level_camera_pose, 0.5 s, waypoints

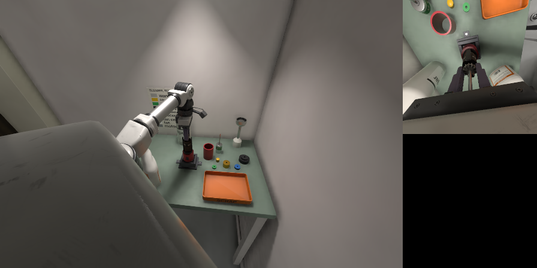R -72 392 544, -1 100 0, -9 0 -100, 28. Base. Head 46 35. Camera 1479, 0 57 82, 100 0 0
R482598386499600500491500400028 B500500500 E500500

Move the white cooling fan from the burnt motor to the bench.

R482596386499600499490499400023
